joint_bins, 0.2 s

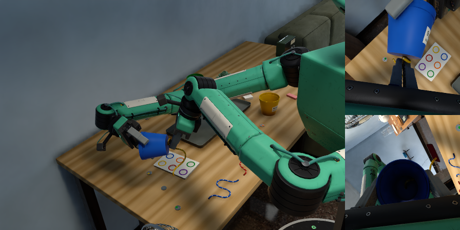R joints 66 34 -47 58 -43 104 31, 664 -212 1061, -42 88 -22, -24 -34 -91, 85. L joints 94 0 -81 87 -110 85 60, 590 -181 1069, 40 -21 -89, -46 -89 0, 4. Torso joints 606. Base. Camera 833 599 1680, -26 -81 -53, -92 37 -11

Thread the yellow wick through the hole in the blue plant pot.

128 128 128 128 128 128 128 187 128 128 128 128 128 128 128 10 128 128 128 128
